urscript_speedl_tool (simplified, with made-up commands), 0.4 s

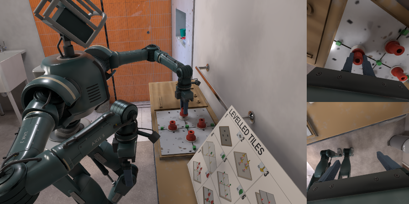R -98 507 520, -1 100 0, 1 0 -100, 110. L 131 564 975, 0 100 0, 31 0 -95, 25. Base. Camera 635, -2 46 89, 100 5 0

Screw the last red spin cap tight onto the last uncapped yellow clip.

right: speedl(in_tool([0.000, 0.000, 0.000, 0.00, 0.00, 0.00]), a=5)
right: rq_move(0)
left: speedl(in_tool([0.000, 0.000, 0.023, 0.00, 0.00, 0.00]), a=5)
left: rq_move(215)
set_base([0.000, 0.000, 0.000])
